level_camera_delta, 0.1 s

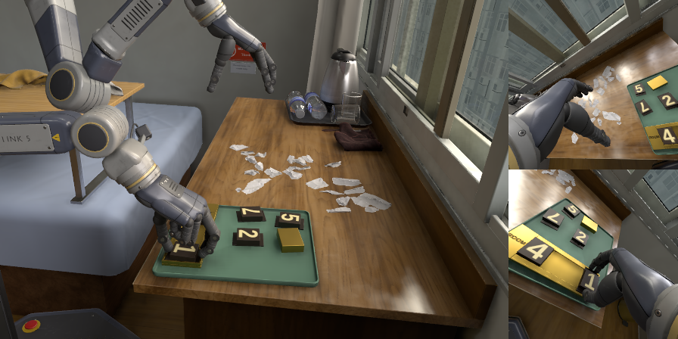R -98 410 577, 2 100 1, 100 -2 -7, 45, tips 15 18 124, 24 78 126, 6 77 125, -10 42 56, -22 41 51. L -18 187 809, 0 100 0, -99 0 -17, 96, tips 15 12 123, 21 -106 124, 4 -106 125, -13 -107 122, -28 -104 102. Camera 439, 2 41 91, 100 -5 0

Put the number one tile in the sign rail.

R500501500500500500506t500495500i500501500m500500500r500500500l501499500 L500500500500500500500
